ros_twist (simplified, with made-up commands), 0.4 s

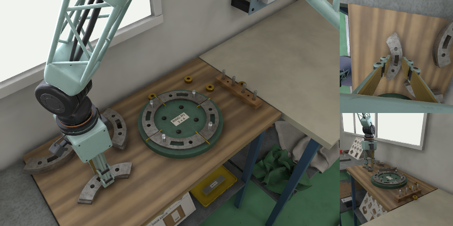R 455 -697 858, 0 0 -100, -3 -100 0, 41. Base. Camera 554 -224 1585, -41 -53 -74, -76 65 -5

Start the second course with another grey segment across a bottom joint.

twist: {linear: {x: -0.025, y: -0.009, z: 0.120}, angular: {x: 0.00, y: 0.00, z: 0.00}}
gripper: {position: 0.031}
cmd_vel: {linear: {x: 0.000, y: 0.000}, angular: {z: 0.000}}
